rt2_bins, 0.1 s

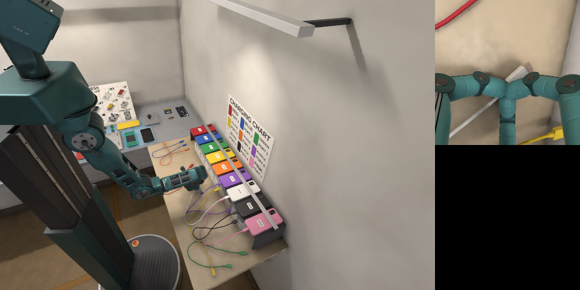R 396 231 23, 21 41 -89, 97 0 23, 0, tips 0 -9 136, 6 3 134, -9 5 136. Base. Camera 445 -524 1016, 5 74 -67, 100 -4 3

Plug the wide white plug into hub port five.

0 129 128 129 129 126 118 255 128 128 128 128 128 128 128 128 128 128 128 128
